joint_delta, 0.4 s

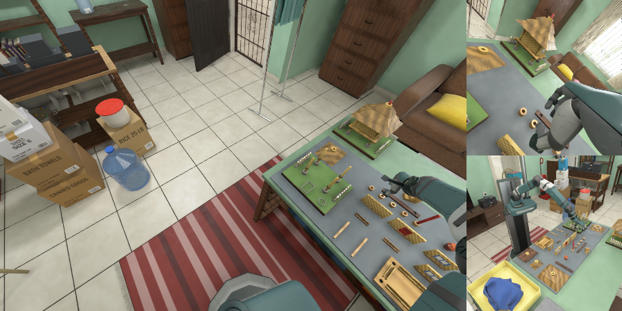R joints -28 52 79 11 3, 671 348 116, 0 4 -100, 90 43 2, 20, tips 17 23 106, 17 71 108, 6 43 74. Torso joints 655. Base. Head 72 54. Camera -37 242 803, 18 55 -81, 95 -32 0

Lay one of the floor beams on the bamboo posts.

R532604348551521496t500500500i500497499m500500500 B500500500
